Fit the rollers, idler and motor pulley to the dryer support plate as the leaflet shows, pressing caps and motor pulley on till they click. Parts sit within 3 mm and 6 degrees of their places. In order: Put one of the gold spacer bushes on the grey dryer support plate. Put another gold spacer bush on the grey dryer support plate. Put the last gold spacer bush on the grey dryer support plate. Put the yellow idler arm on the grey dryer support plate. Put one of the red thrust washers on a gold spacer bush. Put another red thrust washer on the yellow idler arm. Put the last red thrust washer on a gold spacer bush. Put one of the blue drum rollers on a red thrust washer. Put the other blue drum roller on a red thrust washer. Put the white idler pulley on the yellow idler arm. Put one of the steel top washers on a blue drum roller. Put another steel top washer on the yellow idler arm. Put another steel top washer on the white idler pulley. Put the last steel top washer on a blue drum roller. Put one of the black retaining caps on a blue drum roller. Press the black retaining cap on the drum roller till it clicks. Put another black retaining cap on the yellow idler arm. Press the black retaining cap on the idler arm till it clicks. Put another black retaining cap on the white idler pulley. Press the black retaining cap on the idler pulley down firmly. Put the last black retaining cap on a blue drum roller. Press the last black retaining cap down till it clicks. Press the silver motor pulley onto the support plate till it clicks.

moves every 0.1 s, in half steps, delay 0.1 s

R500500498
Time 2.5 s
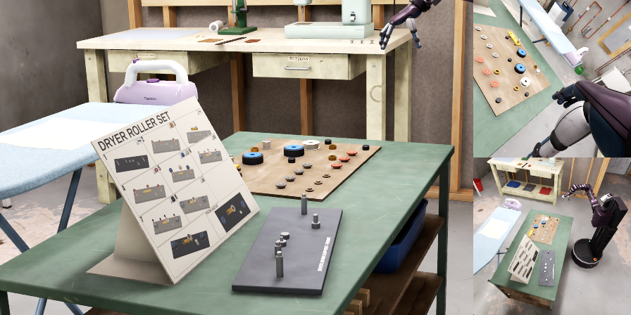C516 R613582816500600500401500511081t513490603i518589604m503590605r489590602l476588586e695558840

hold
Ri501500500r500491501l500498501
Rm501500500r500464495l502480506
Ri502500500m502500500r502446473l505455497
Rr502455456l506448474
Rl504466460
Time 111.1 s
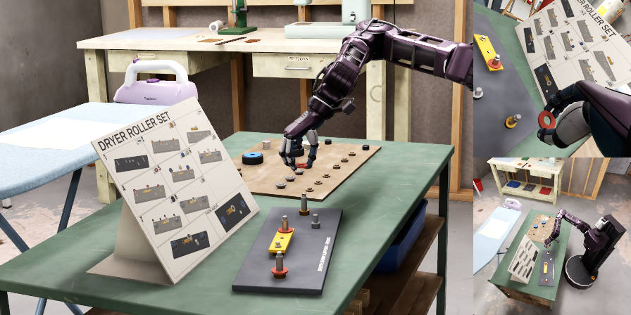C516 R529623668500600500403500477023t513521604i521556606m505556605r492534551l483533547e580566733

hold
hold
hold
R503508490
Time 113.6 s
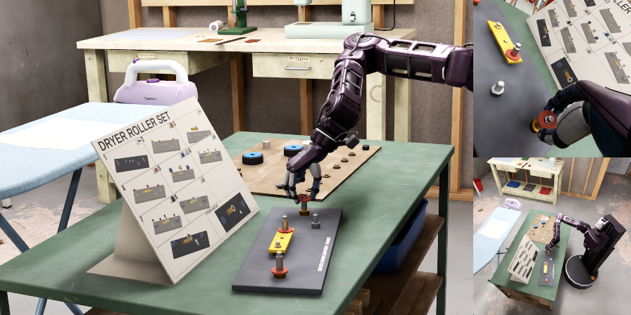C516 R529641660500600500403500477020t513522604i520554605m505555605r492534551l483533547e572573726

R500526498t500504500
R500520500m500499500
R502510500t499502499i500499500m500498500
R502502498t500502499i500499500
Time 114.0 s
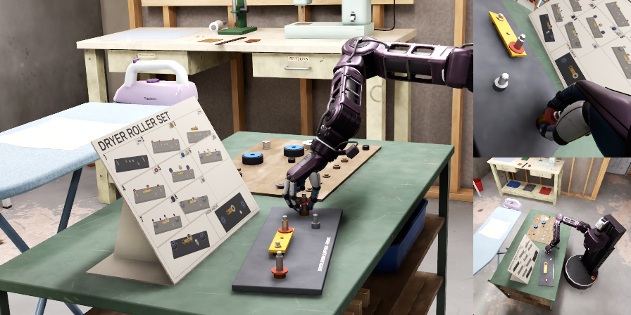C516 R529645660500600500403500477014t513526604i520551605m505554605r491535551l482534546e572575726

hold
hold
Rt500499500i500501500m500502500r500500501l500500501
Rt500493501i500508501m500507501r500499502l501499502
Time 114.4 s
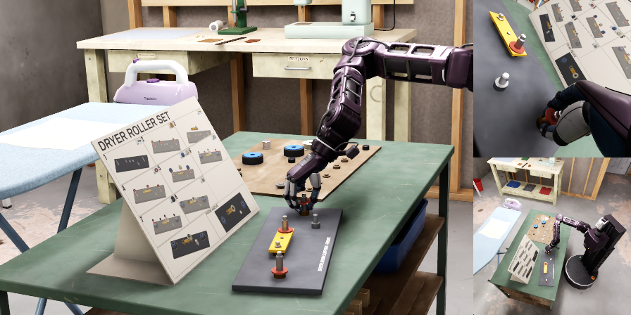C516 R529645660500600500403500477012t513527603i520551605m505553605r491535551l482534546e572576726

Rt500487501i501513501m500512501r500499504l500499503
Rt500487501i500513500m500511500r500499504l500499503
hold
Rm500503500
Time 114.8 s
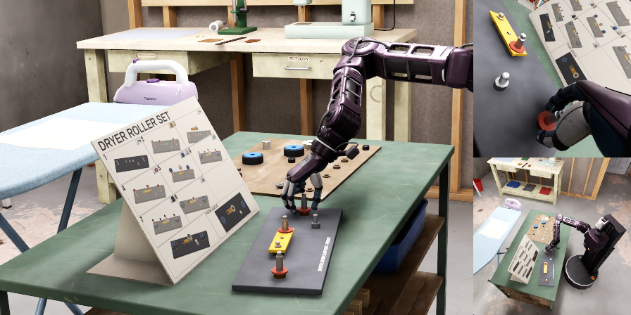C516 R529646660500600500403500477036t513515604i520564606m505564605r491534555l482533549e571576725

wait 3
Rt500498500i500502500m500502500
R502498500t500486500i500514500m500514500
Rt500484500i500515500m500515500
Rt500487500
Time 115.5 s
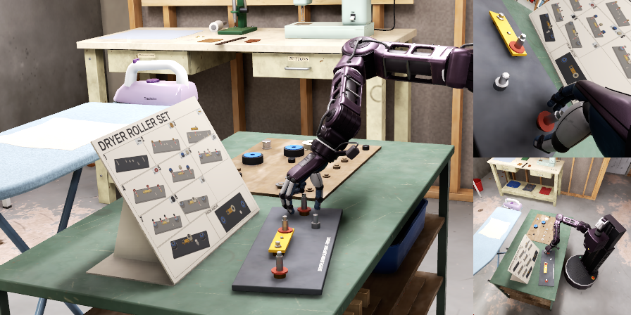C516 R529646660500600500403500477054t513506605i520573606m505573606r491534555l482533550e572576726

hold
Rm500502500
hold
R502484498
R502462500
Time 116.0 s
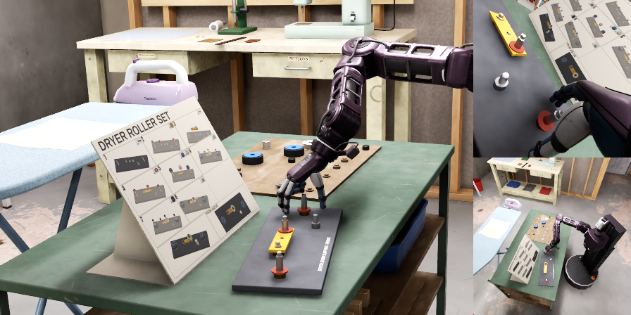C516 R529646660500600500403500477072t513497605i520581605m505581605r491534555l482533550e572576726

R497442514500504500500
R492430532500508500500
R486442561500516500500
R479466591500522500500e545490549
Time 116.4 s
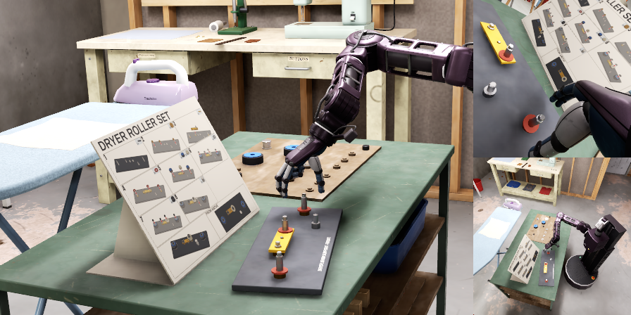C516 R528635664500600500402500480072t513497605i520581605m505582605r491534555l482533550e575571729

R474488609502526500500
R474498611502528500500
R474504611500530500500
R474506613500530500500
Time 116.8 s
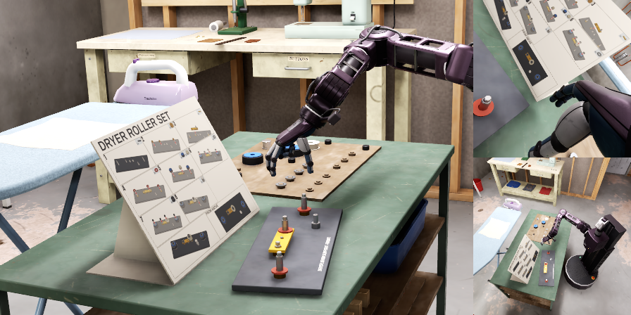C516 R523631684500600500400500498072t513497605i520581605m505582605r491534555l482533550e585571740

R474506611502528500500
R474506611502528500500e533510524
R474506609502528500500e529504520
R474506611502528500500e519508513
